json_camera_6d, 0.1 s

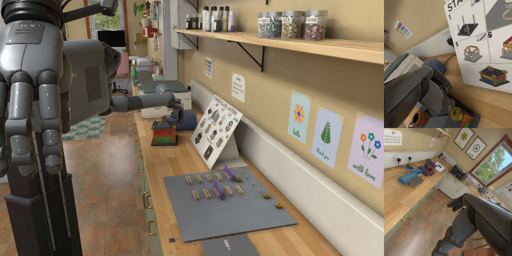R -161 14 359, 0 95 33, 19 32 -93, 96, tips 17 -13 122, 29 106 123, 6 107 125, -18 107 121. L -81 -32 1746, 1 95 33, -47 29 -83, 22, tips 15 -29 123, 25 -68 125, 6 -68 125, -13 -40 66. Base. Camera 660, 0 -95 -32
{"right": {"position": [-0.161, 0.014, 0.359], "rotation": [0.982, -0.059, 0.182, 0.191, 0.321, -0.927], "gripper": 0.096, "thumb": [0.017, -0.013, 0.122], "index": [0.029, 0.106, 0.123], "middle": [0.006, 0.107, 0.125], "ring": [-0.018, 0.107, 0.121]}, "left": {"position": [-0.081, -0.032, 1.746], "rotation": [0.883, 0.146, -0.446, -0.469, 0.292, -0.834], "gripper": 0.022, "thumb": [0.015, -0.029, 0.123], "index": [0.025, -0.068, 0.125], "middle": [0.006, -0.068, 0.125], "ring": [-0.013, -0.040, 0.066]}, "base": [0.000, 0.000, 0.000]}

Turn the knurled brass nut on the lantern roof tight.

{"right": {"position": [-0.161, 0.015, 0.357], "rotation": [0.982, -0.058, 0.182, 0.191, 0.322, -0.927], "gripper": 0.096, "thumb": [0.017, -0.013, 0.122], "index": [0.029, 0.106, 0.124], "middle": [0.006, 0.107, 0.125], "ring": [-0.018, 0.107, 0.121]}, "left": {"position": [-0.076, -0.027, 1.731], "rotation": [0.884, 0.146, -0.444, -0.467, 0.291, -0.835], "gripper": 0.027, "thumb": [0.019, -0.024, 0.124], "index": [0.026, -0.068, 0.125], "middle": [0.006, -0.068, 0.125], "ring": [-0.013, -0.040, 0.066]}, "base": [0.000, 0.000, -0.002]}
